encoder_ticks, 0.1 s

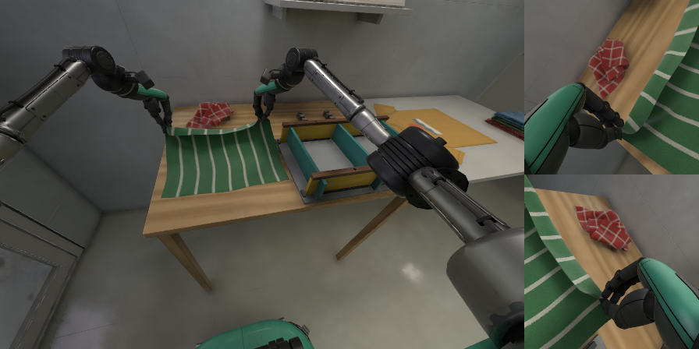R joints 87 26 -51 56 64 -69 -9, 739 -174 890, 1 0 -100, 87 49 1, 0, tips 15 41 122, 23 56 125, 6 56 124, -10 43 56, -22 42 51. L joints 89 22 -53 52 65 -68 -9, 743 146 885, 0 0 -100, -86 51 0, 0, tips 15 -39 126, 24 -50 126, 7 -51 126, -10 -43 56, -22 -42 51. Torso joints 158. Base. Head -14 33. Camera 190 -21 1197, 66 -20 -73, -23 -97 6
3041,2340,1472,2685,2781,1263,1942,0,15,41,122,23,56,125,6,56,124,-10,43,56,-22,42,51,3061,2298,1443,2643,2790,1272,1941,0,15,-39,126,24,-50,126,7,-51,126,-10,-43,56,-22,-42,51,158,0,0,2048,1891,2426

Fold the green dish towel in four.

3012,2401,1456,2800,2791,1256,2000,0,16,47,120,23,53,123,6,53,123,-10,43,56,-22,41,51,3019,2362,1444,2781,2782,1253,2008,0,16,-56,120,22,-43,123,6,-45,123,-10,-42,56,-21,-42,51,159,0,0,2048,1893,2426
